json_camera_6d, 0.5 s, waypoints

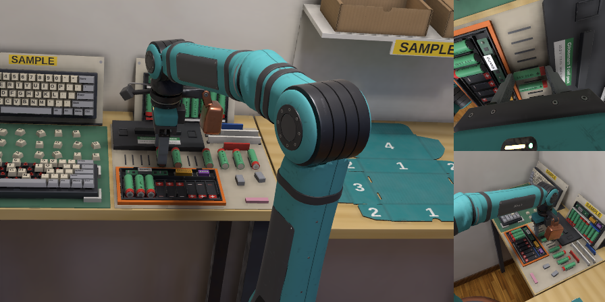R -149 -2 1707, -12 85 51, -15 -53 84, 64. Camera 917, 12 -85 -51
{"arm": {"position": [-0.149, -0.002, 1.707], "rotation": [-0.981, -0.024, -0.193, -0.152, -0.527, 0.836], "gripper": 0.064}}

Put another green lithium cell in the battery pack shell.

{"arm": {"position": [-0.142, 0.009, 1.645], "rotation": [-0.981, -0.024, -0.193, -0.151, -0.528, 0.835], "gripper": 0.054}}
